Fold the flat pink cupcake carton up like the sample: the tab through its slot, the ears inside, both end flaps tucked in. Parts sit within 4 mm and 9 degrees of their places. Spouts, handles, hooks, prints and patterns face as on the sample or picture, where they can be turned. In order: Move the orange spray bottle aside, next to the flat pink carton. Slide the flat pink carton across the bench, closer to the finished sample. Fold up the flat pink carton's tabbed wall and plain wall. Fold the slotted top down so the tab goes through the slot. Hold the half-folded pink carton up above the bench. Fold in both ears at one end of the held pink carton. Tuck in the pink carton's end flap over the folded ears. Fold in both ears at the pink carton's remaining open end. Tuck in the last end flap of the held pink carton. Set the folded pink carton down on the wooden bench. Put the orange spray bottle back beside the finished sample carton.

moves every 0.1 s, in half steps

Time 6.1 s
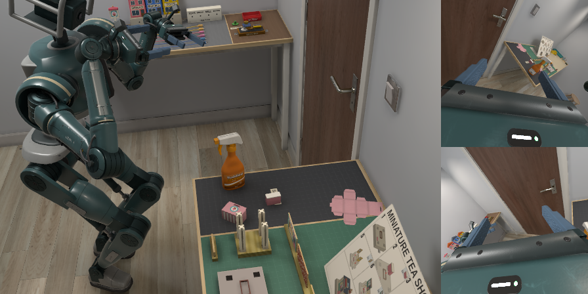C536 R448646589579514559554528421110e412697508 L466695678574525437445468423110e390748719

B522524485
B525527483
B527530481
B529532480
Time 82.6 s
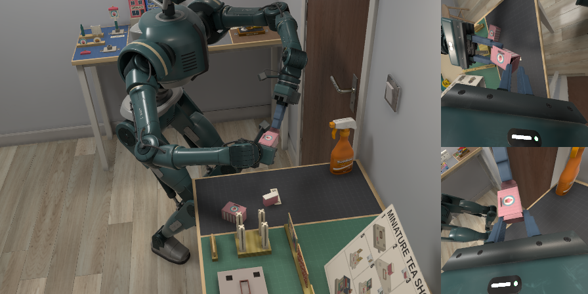C536 R523726554536551578589507455036e437716543 L530720568469582452534557575010e542669670

L495498488
L497500495
L498500499
hold
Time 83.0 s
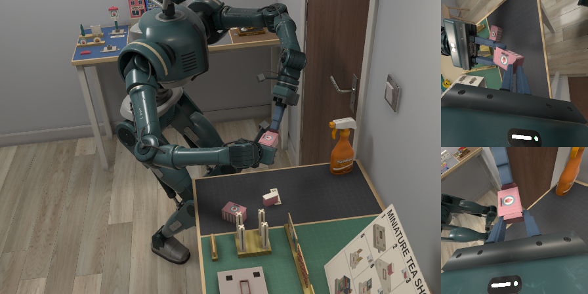C536 R523726554536551578589506455036e437716543 L529720567469582452534557575008e540669668

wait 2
L500502497500498500505
L498506496
L497506495
L498506496
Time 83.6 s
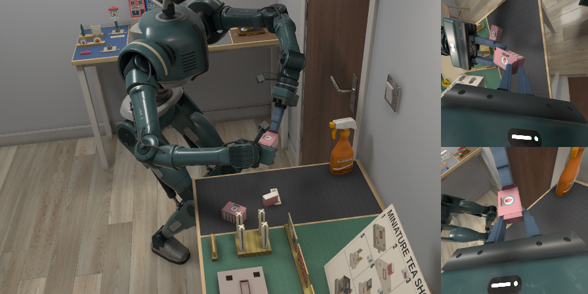C536 R523726554536551578589507455036e437716543 L529720566470582452534557575013e540670668

L498508496
L498508499
hold
hold
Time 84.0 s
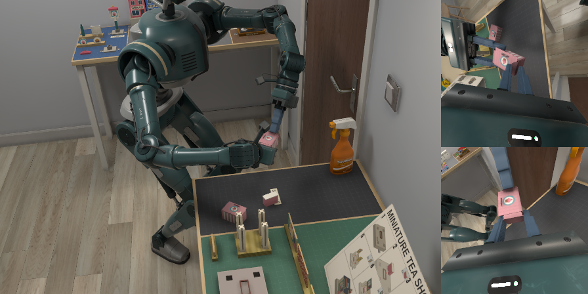C536 R523727554536551578589507455036e437716543 L529721566470582451534557575013e540670667

L500498503
L503494505499500502500
L507494511495500503500
L510496519491498505500
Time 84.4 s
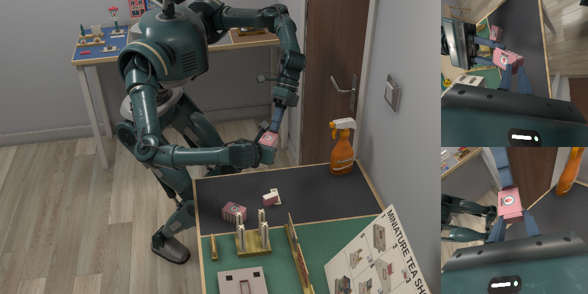C536 R523726554536551578589506455036e437716543 L529721567469581450533559574013e542670670

L513500524489498507500
L514500527491500505500
L514502527491500505500
L512502526491500505500
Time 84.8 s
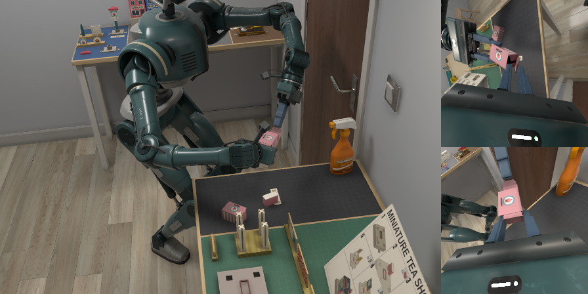C536 R523726554536551578589506455036e437716543 L532721573466575444530566569013e547672679

L507502516
hold
L500500500500500500500
hold
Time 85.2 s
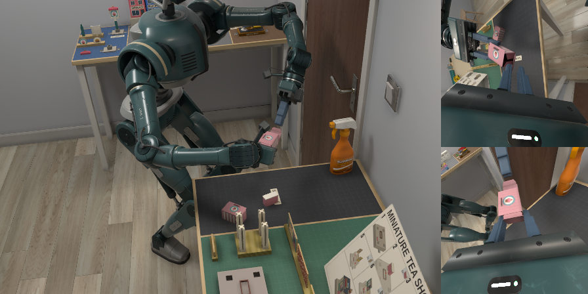C536 R523726554536551578589506455036e437716543 L533721575465573442529568568013e549674682

hold
hold
R500500500500500500497 L498510499496500502500
L498518499492498504500e507516511
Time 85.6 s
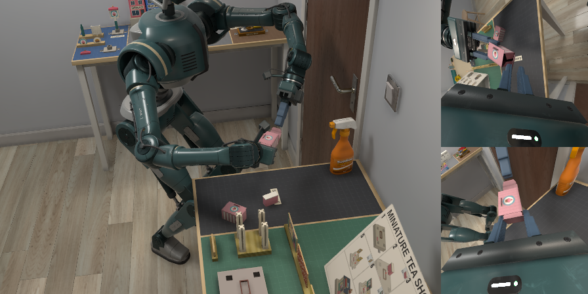C536 R523726554536551578589506455036e437716543 L533723575464572440528569566013e549674682

L500516497e503510505
L497508495497500500500e500506497
L495502491e496500492
L496500492
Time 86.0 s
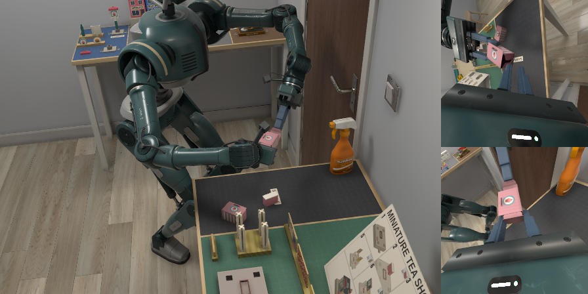C536 R523727554536551578589507455036e437716543 L532724573464570438527571565013e550676682

L496500492
R500498500 L497500495
L498500496
hold
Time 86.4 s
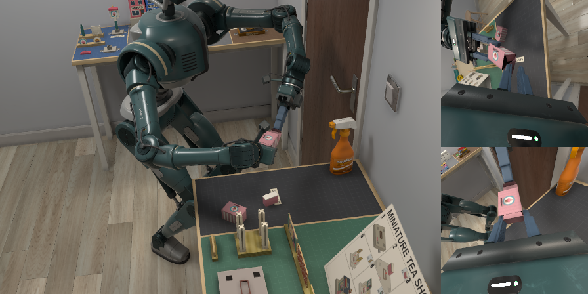C536 R523726554536551578589506455036e437716543 L532724572464570439527571565013e549676681

hold
hold
hold
L497502497
L495504493
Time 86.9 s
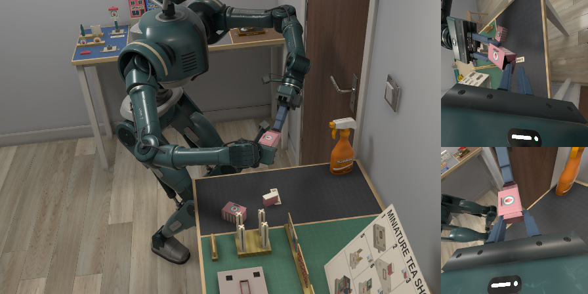C536 R523726554536551578589506455036e437716543 L532724572464570438527571565013e549676681

L495502488499500502500
L493496484497500503496
L493494486496500502500
L493496489496500502500
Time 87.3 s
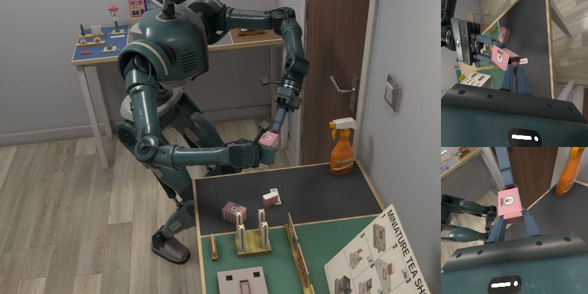C536 R523726554536551578589507455036e437716543 L530723569463568437526573563008e548677679

hold
hold
hold
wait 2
L498502496
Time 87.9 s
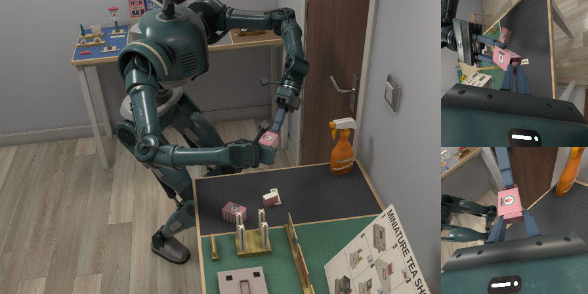C536 R523726554536551578589507455036e437716543 L530723568463568437526573563008e548677678

L494504492
L493498489
L495490488
L495490488
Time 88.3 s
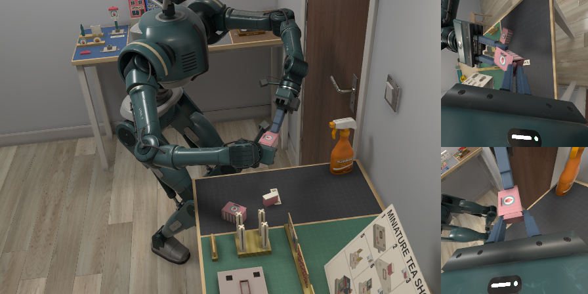C536 R523726554536551578589506455036e437716543 L529723566463568437526573563008e547677676

L495496491
L495500493
R500500503500500500500 L497500497500502500500
hold
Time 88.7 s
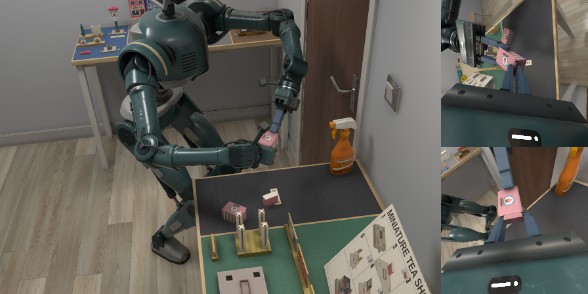C536 R523726553536551578589507455036e437716542 L528722565463568437526573563008e546677675

hold
L500500500
L500500503
hold
L502500504
